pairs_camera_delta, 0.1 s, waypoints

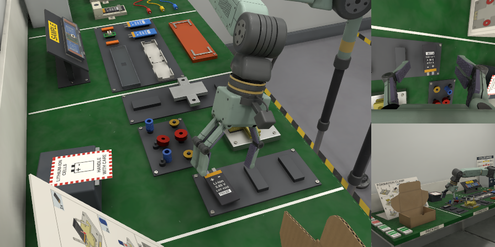R 75 78 706, -19 91 38, -89 0 -45, 100. Base. Camera 589, -3 -76 -65

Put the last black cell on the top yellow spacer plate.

position x=+0 y=+11 z=+9 rotation rx=-0.7 ry=-0.2 rz=+0.4 | base forward=+0 left=+0 turn_left=+0.0
